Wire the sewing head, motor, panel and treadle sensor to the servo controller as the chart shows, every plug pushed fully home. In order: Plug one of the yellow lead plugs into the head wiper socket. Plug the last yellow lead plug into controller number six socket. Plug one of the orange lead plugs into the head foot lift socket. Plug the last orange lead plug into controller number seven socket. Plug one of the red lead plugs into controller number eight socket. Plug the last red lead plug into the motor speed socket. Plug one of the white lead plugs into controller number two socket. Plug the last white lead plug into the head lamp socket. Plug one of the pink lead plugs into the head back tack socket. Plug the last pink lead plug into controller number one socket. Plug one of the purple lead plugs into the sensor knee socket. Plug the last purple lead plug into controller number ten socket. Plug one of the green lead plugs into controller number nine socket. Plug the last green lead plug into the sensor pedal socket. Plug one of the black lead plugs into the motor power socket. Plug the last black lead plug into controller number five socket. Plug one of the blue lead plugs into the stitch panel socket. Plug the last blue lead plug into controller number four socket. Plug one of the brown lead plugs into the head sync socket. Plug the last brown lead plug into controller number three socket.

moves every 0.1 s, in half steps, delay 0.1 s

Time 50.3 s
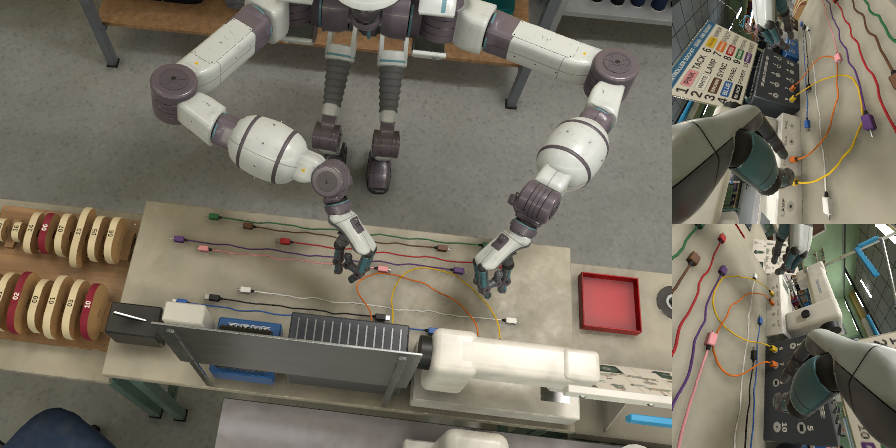C566 R506909401468581451574490434008t521538653i524578655m508554592e402856497 L602909391520582447588509547008t522462653i524422655m509445592e681867521

R455502542500540502500 L513498535500460500500
R455502540502540502500 L512498533500460500500
R455502538502540502500e500488502 L512500533498460500500
R455502538500540502500e502484502 L512500533498460498500
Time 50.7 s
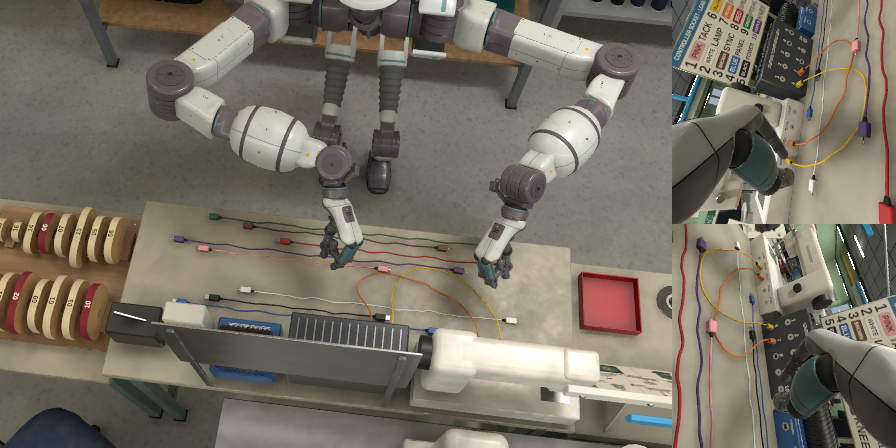C566 R496909410456581462553490416008t521538653i524578655m509554593e400855498 L605909398534582454571510570008t522462653i524422655m509445592e683868524

R455504538500540502500e500486502 L513504535500460498500
R453508539502540502500e502492500 L512508533500460500500
R453514539502540502500e504498497 L512512533500460500500
R453520539502540502500e502500498 L512516533502460498500
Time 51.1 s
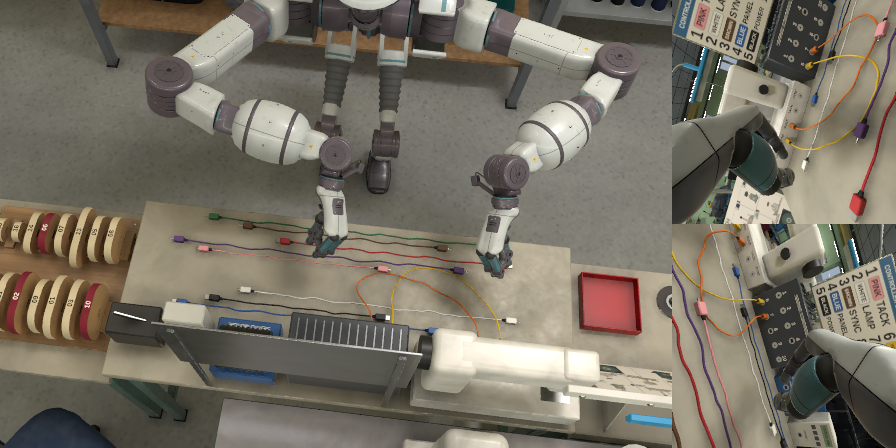C566 R486910419448582475528489405008t521538653i524579655m509554593e399853499 L608910405545582464549511587008t522462653i524422655m509445592e683868523

R453528539502540502500 L512522533502460498500
R451534539502540502500 L512530533502460498500
R451546539502540502500 L514542532502462498500e489500477
R456556534502536502500 L514554530502466498500e487500478
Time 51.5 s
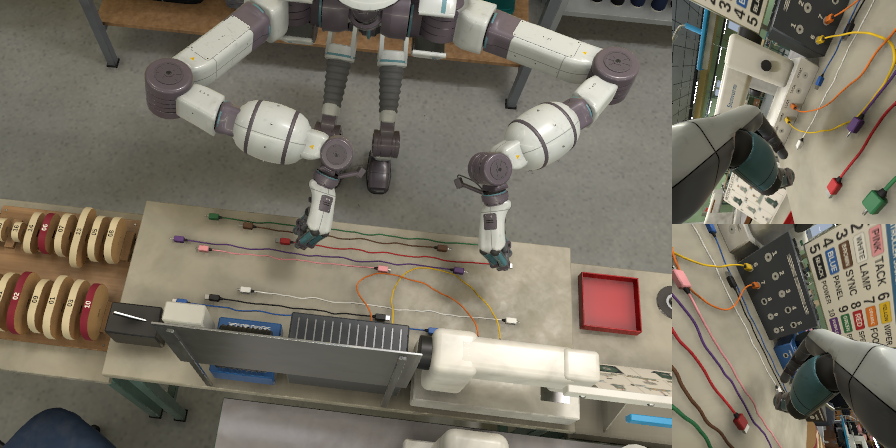C566 R474918429443582492497489401008t521538653i524579655m509554593e399856499 L612917414554582479521511597008t522462653i524422655m509445592e681868520

R463562529502528502500 L511558525500470498500
R475558522502520502500 L506554517502480498500
R483544512502512502500 L504542512502488498500
R493524507502506502500 L503524506502494500500
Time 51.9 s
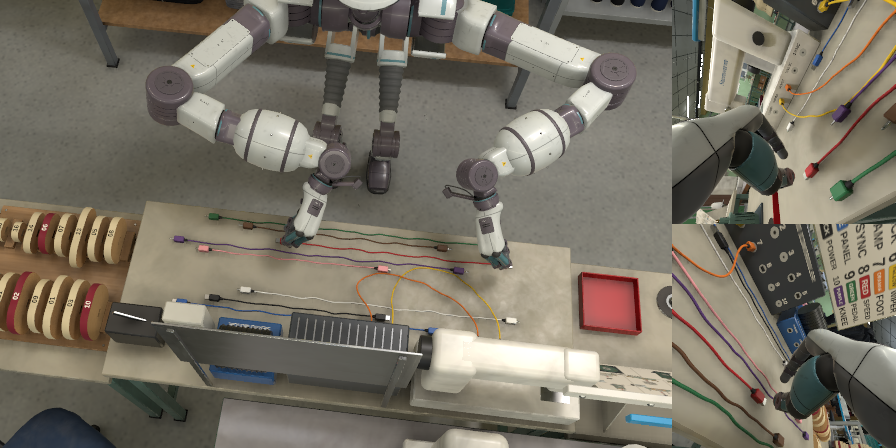C566 R469927433442582499485489402008t521538653i524579655m509554593e398863498 L614926417557581486508511599008t522462653i524422655m509445592e679870517

hold
hold
hold
hold
R510514501e509498493 L498514500
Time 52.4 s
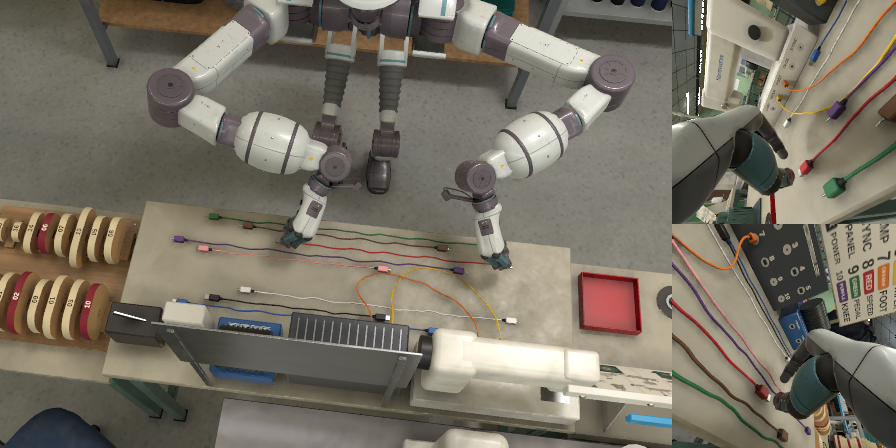C566 R469928433442581501484490402008t521538653i524578655m509554593e398863498 L614927418557581487507510599008t522462653i524422655m509445592e679870516

R520524501 L498528500
R520536499 L498538500500502500500
R510540499 L500536500
R498536500 L500530502
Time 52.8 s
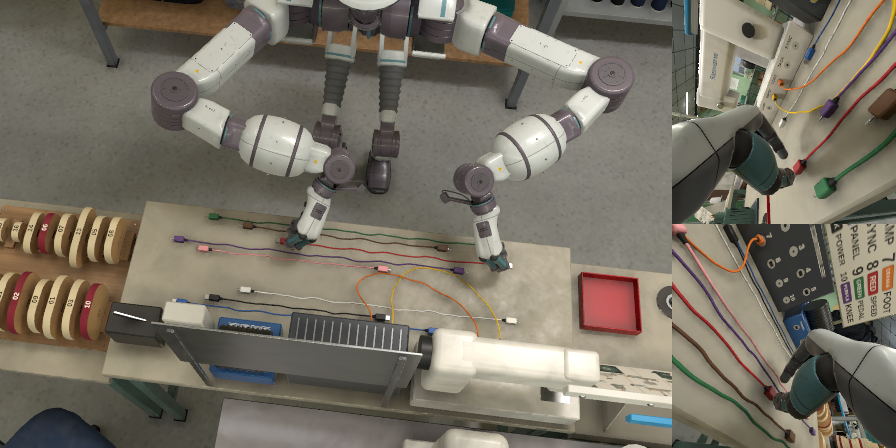C566 R472935433442581501484490402008t521538653i524579655m509554593e401866495 L614934418556582487508510599008t522462653i524422655m509445592e679872516

R492524501 L500524502e500500500
R488514502 L500516500
R488506502 L498512500
R490506501 L500512500
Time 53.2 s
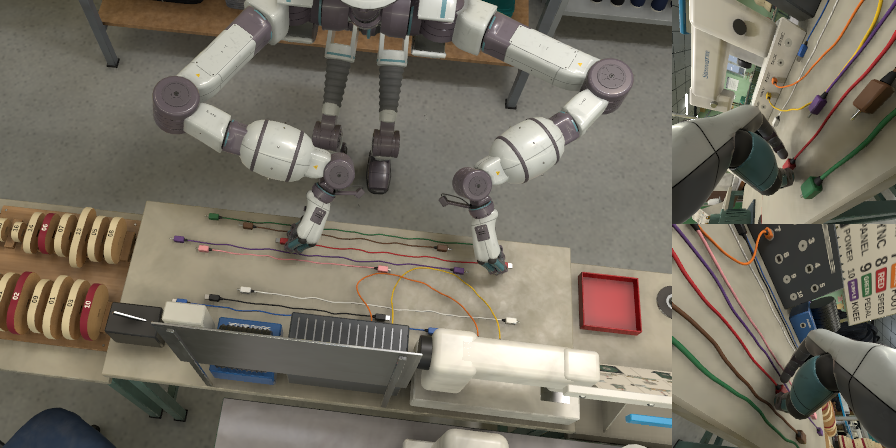C566 R471938434442581501484490402007t520539653i524579655m509554593e400868496 L613937418556581487508510599008t522462653i524422655m509445592e678873515

hold
L502504498t501501500
Rt502498501
Rt502500500i500499500 Lt502499500i500501500
Rt501504500i500496500 Lt501496500i500504500
